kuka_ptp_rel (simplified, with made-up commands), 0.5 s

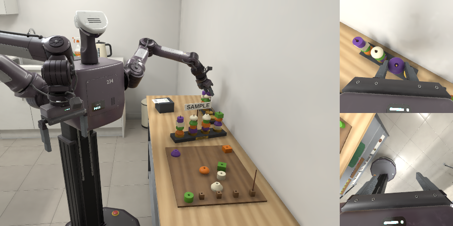R joints 9 137 19 129 -74 53 141, 332 -293 318, 0 0 -100, 0 -100 0, 110. L joints 55 128 -76 91 -48 -3 -46, 204 805 180, 19 54 -82, 94 -33 0, 45. Torso joints 728. Base. Camera 994 -640 702, -57 73 -38, 78 62 3

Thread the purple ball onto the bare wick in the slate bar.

L: PTP_REL {A1 0.25, A2 -4.58, A3 -7.47, A4 -3.14, A5 7.24, A6 -1.56, A7 0.32}
L: GRIP(34.7)
